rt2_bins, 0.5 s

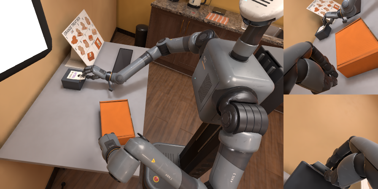R 736 -249 86, 89 0 -46, 46 0 89, 0, tips 17 42 123, 24 55 124, 6 56 124, -13 53 121. L 467 240 159, 9 -13 -99, -53 83 -16, 0, tips 16 -41 123, 24 -52 125, 6 -50 124, -13 -52 121. Base. Camera 400 525 804, -4 -69 -73, -99 -7 12

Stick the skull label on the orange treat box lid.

0 94 134 182 128 128 131 255 128 128 128 129 126 127 128 128 128 128 129 128 128 128 128 128 128 128 254 128 128 128 128 128 128 128 128 128 128 128 128 128 128 128
